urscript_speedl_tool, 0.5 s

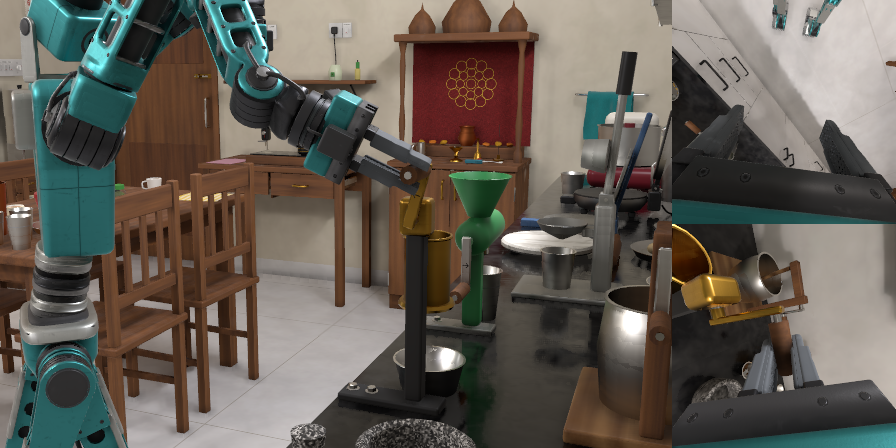R 92 124 920, 89 44 -11, 42 -89 -18, 21. L -159 50 1418, 0 100 0, -38 0 93, 94. Camera 456, 0 20 98, 100 1 0

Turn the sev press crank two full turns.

speedl(in_tool([0.023, -0.142, -0.091, 0.00, 0.00, 0.00]), a=5) # right
rq_move(254) # right
speedl(in_tool([0.000, 0.000, 0.000, 0.00, 0.00, 0.00]), a=5) # left
rq_move(0) # left
